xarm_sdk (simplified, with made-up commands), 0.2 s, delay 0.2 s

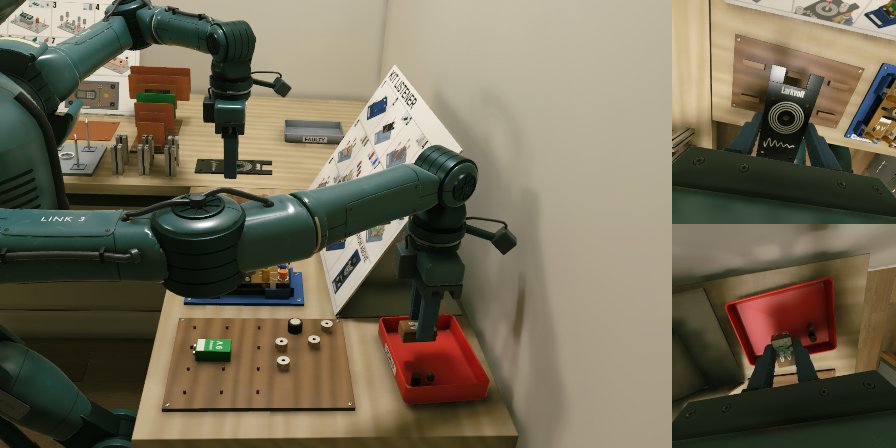R 627 -116 59, 0 0 -100, 8 -100 0, 25. L 368 274 111, 0 0 -100, -1 -100 0, 57. Base. Camera 409 -849 584, 12 88 -46, 99 -9 7
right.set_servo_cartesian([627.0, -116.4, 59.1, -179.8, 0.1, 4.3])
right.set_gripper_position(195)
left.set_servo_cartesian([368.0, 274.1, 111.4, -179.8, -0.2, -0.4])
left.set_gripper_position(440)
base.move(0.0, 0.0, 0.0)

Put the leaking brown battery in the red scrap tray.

right.set_servo_cartesian([626.8, -116.3, 46.7, -179.7, 0.1, 4.3])
right.set_gripper_position(0)
left.set_servo_cartesian([367.8, 274.1, 111.4, -179.8, -0.2, -0.4])
left.set_gripper_position(395)
base.move(-0.1, 0.1, 0.0)
